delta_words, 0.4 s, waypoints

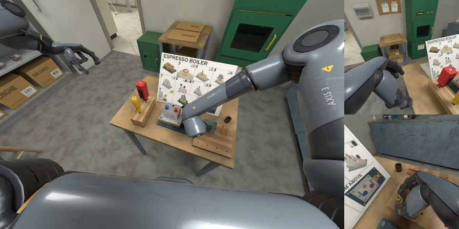R 179 563 327, -7 77 63, 96 22 -16, 14, tips 16 25 123, 25 68 125, 6 43 75, -13 40 66. L -383 321 493, 48 87 -15, -30 0 -96, 61, tips 17 -8 124, 27 -85 125, 6 -86 124, -13 -40 67. Base. Head 5 56. Camera 1435, 0 83 56, 100 0 0

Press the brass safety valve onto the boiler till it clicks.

R right 0 tipaway 0 close 9t500506500i499493500m500500500r500500500 L right 0 open 1t500500500i500500500r500499499 B500500500
